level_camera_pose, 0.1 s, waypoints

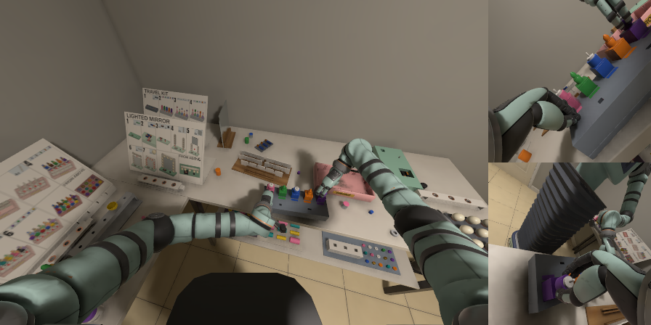R 328 579 365, 0 100 0, -84 0 -54, 21, tips 12 22 104, 20 55 105, 5 56 105. L 100 619 352, 9 93 37, -23 38 -90, 0, tips 12 -42 103, 20 -42 105, 5 -43 105. Base. Head 0 45. Camera 673, 0 73 68, 100 0 0
R582645341500600500416500446021t500500500i500500500m500500500 L525655338509593537477538410000t500500500i500500500m500500500 B500500500 E500500

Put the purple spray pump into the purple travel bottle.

R582645341500600500400500492006t501511498i499496499m499496499 L525656338509593536477537410000t501496498i499504498m499507497 E502500
